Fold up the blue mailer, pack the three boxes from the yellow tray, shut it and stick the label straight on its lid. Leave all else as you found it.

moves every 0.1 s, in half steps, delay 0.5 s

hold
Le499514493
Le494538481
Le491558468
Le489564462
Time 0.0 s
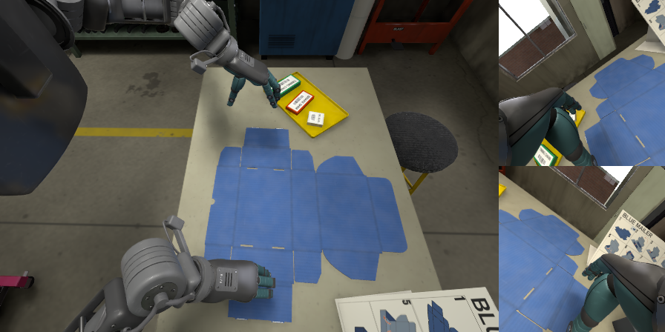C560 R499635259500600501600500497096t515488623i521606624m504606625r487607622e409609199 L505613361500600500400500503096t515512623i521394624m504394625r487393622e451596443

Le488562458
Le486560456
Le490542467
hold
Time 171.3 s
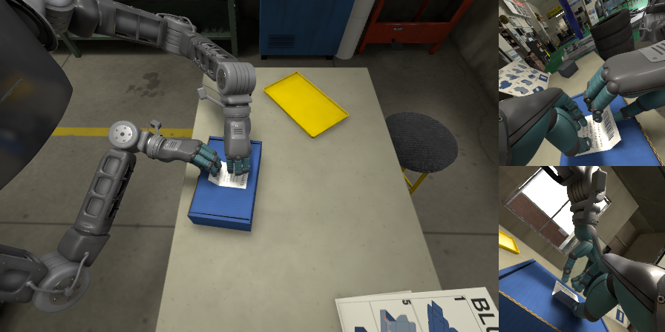C560 R478638328561576480576436489019t515530624i521564626m504564625r488565622e398641257 L491639327492600495488504599020t515471624i521436625m504435626r488435622e447609428

Lt500498501
Lm499498501
Rt501499500 Lm499497501
R502496499 Lt500498500
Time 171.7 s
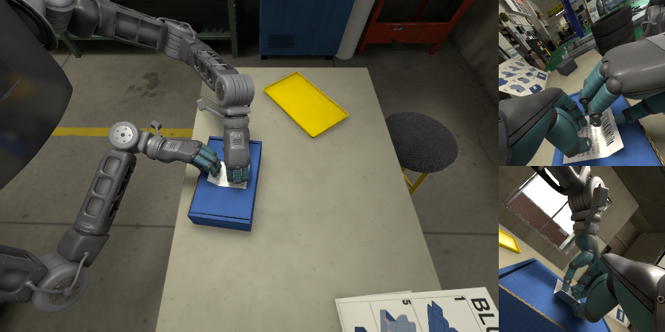C560 R478639328561576480576436489019t515530624i521564626m504564625r488565622e397641257 L491643324492600495487504599020t515472624i521436625m504437625r488435622e447611426

R502488499 Lt499497500
R502480499t501500500 Lt499497499
R502472499t500501500
R500470500 Lt499497499
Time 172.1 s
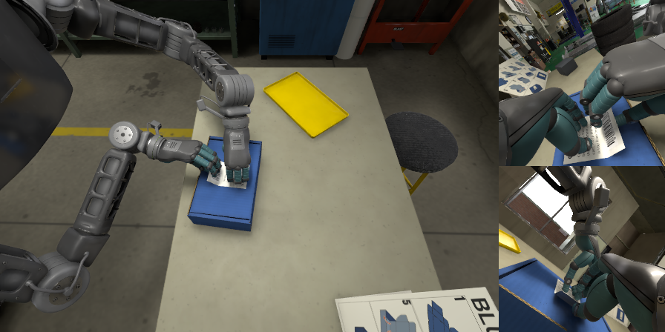C560 R478639328561576480576436489020t514529625i521564626m504564625r488565622e397641257 L491643324492600495487504599020t515472625i521436625m504436625r488435622e447611426

R497468500
R490468501 Lt499496499m501499501
R484466500
R480468501
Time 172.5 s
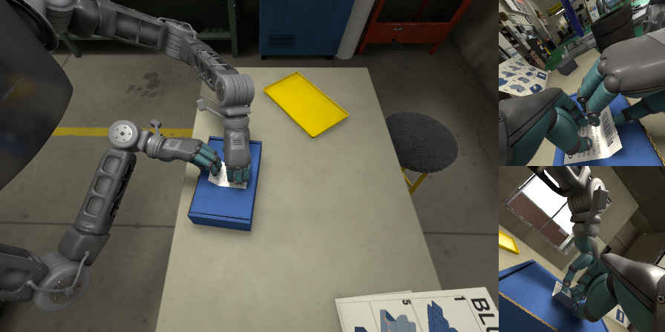C560 R479637328561576480576436488021t515528625i521564626m504564625r488565622e398641257 L491643324492600496487503599021t516472625i521436625m504435625r488435622e447611426

R479472503 Lt498496499
R481482503
hold
R496498498 Lt499499500
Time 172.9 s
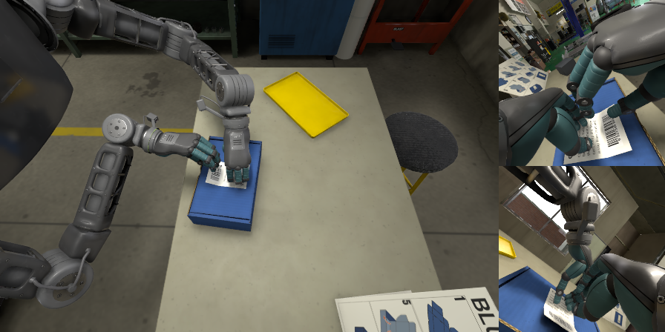C560 R478630328561576480576436489020t515529624i521564626m504564625r488565622e399641259 L491643324492600495487504599020t516471624i521436625m504436625r488435622e447611426

hold
Lt500500501
Lt500501501m499497502
hold
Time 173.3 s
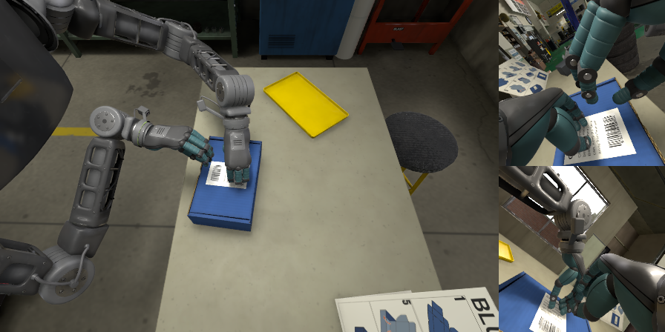C560 R474625329561576480576436488020t515529624i521564626m504564625r488565622e399641261 L491643324493600495487504599017t514469624i521436625m504436625r488435622e447611426

R497500500 Lt500502501
Lt501503501
hold
R497502500 Lt501504500m500496502
hold
Lt502505501
R499500496t500494500i500506500m500506500r500506500
R495498475t500492500i500508500m500508500r500508500e501498473 Lt502505501
R490498448 L494510502m500495502
R485496418m500503500 L493502501
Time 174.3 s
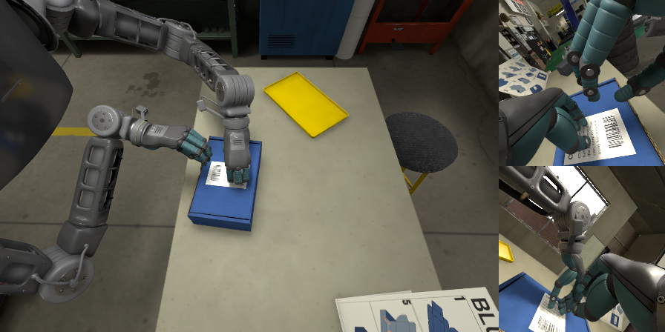C560 R474625328561576480576436488020t515529624i521564626m504564625r488565622e399641261 L491643324492600495487504599017t514468624i521436625m504437625r488435622e447611426

R484498401t500499500 L488492502t501505501m500495502
R494498392 L473486505m500495502
R510498392 L458484507t499499500m500499500
R523496391e479460392 L447492506t499497500m500503499
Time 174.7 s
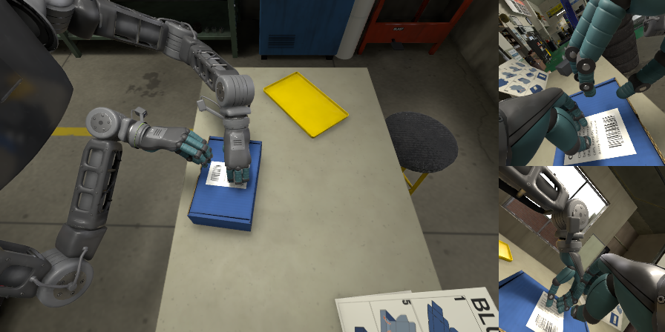C560 R473624324561576480576436488034t515523625i521571626m504571625r487572622e398641256 L491643324493600495487504599018t515470624i521436625m504437625r488435622e447611426

R527498396 L446500507
R524498408 L457514505m500503499
R518500429 L474522504
R509500461 L488520502
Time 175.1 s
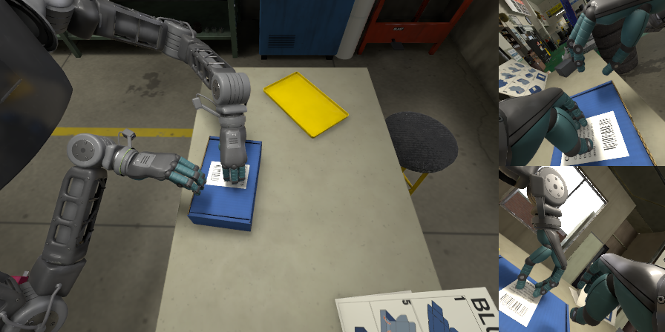C560 R472624303561576480576436488036t515522625i521572626m504572625r487573622e391638236 L486641324492600495487504599025t516474625i521436625m504432627r488435622e446611428

L497508503
L501494507500502500500t500499499
L506478519497504500500
R500500500 L519464550492508497500
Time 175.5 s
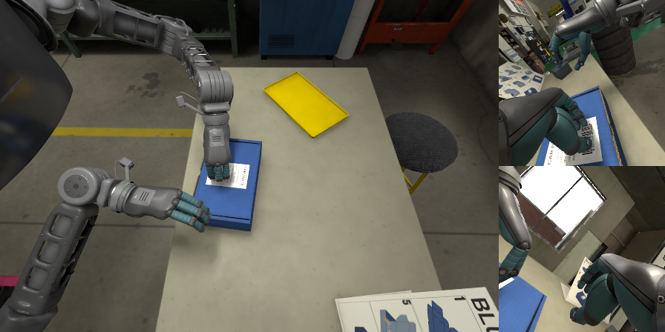C560 R476624285561577480576436488036t515522625i521572626m504572625r487573622e387629219 L478643326492600495487504599020t515471625i521436625m504435626r488435622e442612432

L530462582488514495500
L535464606485518495500
L535466612484520493500
L538466612482520491500
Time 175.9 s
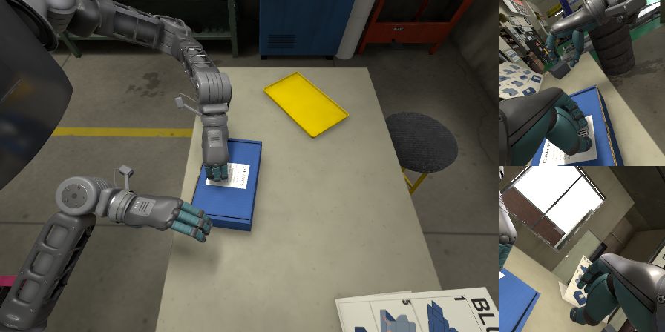C560 R477624283561577480576436488036t515522625i521572626m504572625r487573622e386628217 L478642327492600494488505599019t515470624i521436625m504436625r488435622e441611433

L537468608484520493500
L531472595485516495500e475466535
L524478574489514496500
L515488542493508498500
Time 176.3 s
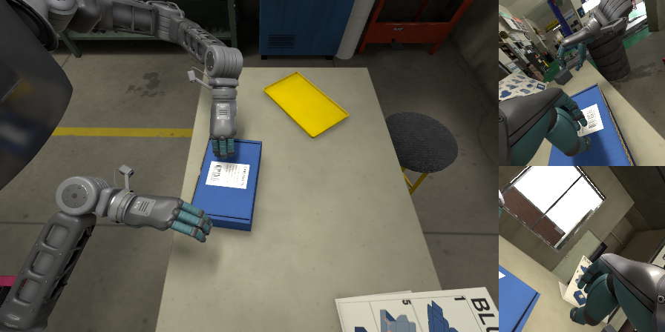C560 R477624283561577480576436488036t515522625i521572626m504572625r487573622e386628217 L484634345495599485500515599019t515470624i521436625m504436625r488435622e435603446

hold
L500500500
hold
hold
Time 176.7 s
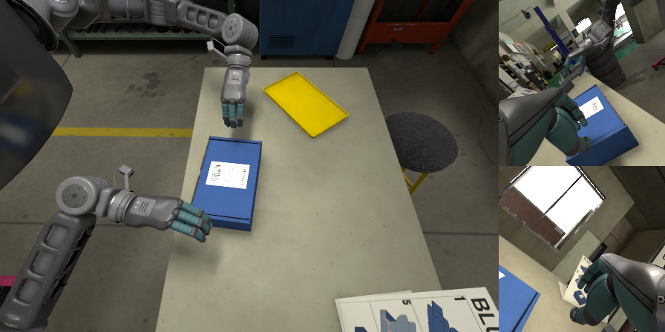C560 R477624283561577480576436488036t515522625i521572626m504572625r487573622e386628217 L491629364497597475512525596019t515470624i521436625m504436625r488435622e429597453

hold
hold
R502500499
hold
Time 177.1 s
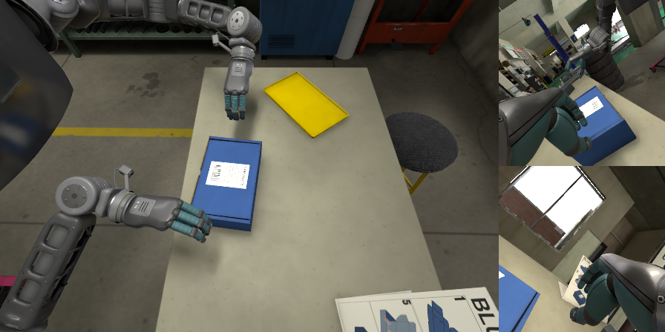C560 R477624283561577480576436488036t515522625i521572626m504572625r487573622e386628217 L492628366496596474513527595019t515470624i521436625m504436625r488435622e429596454

hold
hold
hold
hold
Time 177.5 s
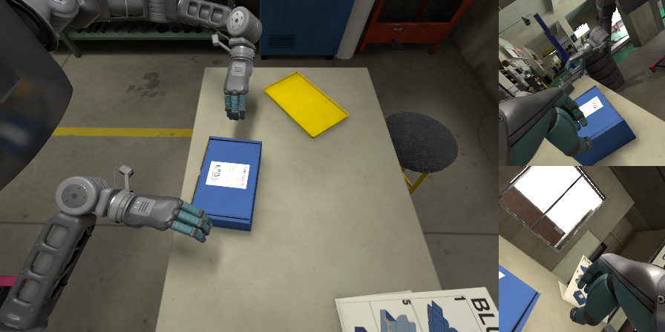C560 R477624283561577480576436488036t515522625i521572626m504572625r487573622e386628217 L492628366496596474513526596019t515470624i521436625m504436625r488435622e429596454

hold
hold
hold
hold
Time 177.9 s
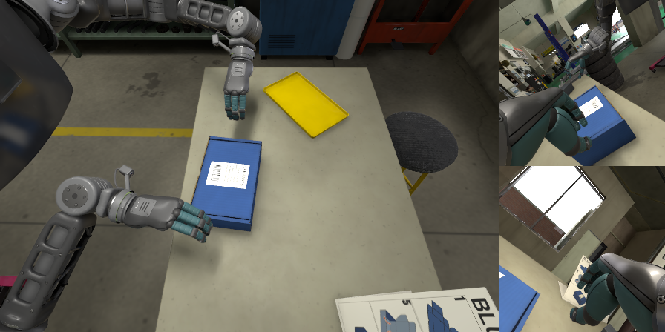C560 R477624282561577480576436488036t515522625i521572626m504572625r487573622e386628217 L492628366496596474513526596019t515470624i521436625m504436625r488435622e429596454

done
